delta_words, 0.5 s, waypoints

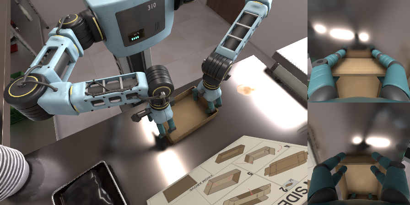R -17 546 227, -2 100 -9, -49 7 87, 58, tips 19 -37 131, 19 37 131, -19 37 131, -19 -38 131. L 172 599 343, 4 100 2, 53 0 -85, 59, tips 19 37 131, 19 -38 131, -19 -38 131, -19 37 131. Base. Camera 617, -6 86 50, 100 7 0

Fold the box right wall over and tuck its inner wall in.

R left 5 down 12 near 5 tipaway 3 ccw 3 tipleft 2 close 1t500500500i500500500r500500500 L right 1 down 16 away 1 tipaway 1 tipright 1 open 1t500501500i500499500m500501502r500500502 B500500500
